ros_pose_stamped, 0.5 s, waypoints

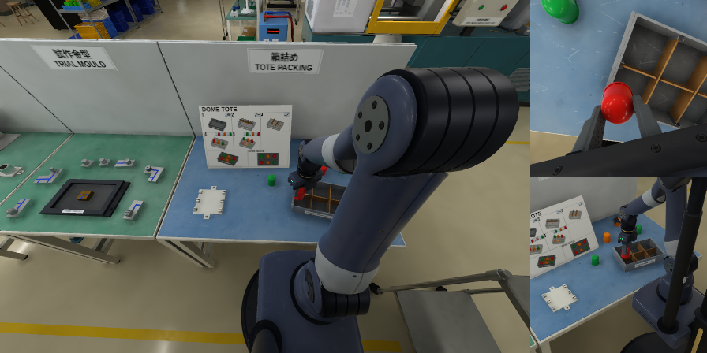R 384 28 120, 0 1 -100, 43 -90 -1, 38. Base. Camera 14 156 713, 59 2 -80, 3 -100 0
pose: {position: {x: 0.3835, y: 0.0284, z: 0.1199}, orientation: {x: -0.976, y: -0.219, z: 0.000, w: 0.004}}
gripper: {position: 0.0384}
base: {forward: 0.0000, left: 0.0000, turn_left: 0.000}

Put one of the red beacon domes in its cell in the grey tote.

pose: {position: {x: 0.3806, y: 0.0071, z: 0.1153}, orientation: {x: -0.975, y: -0.222, z: 0.001, w: 0.001}}
gripper: {position: 0.0284}
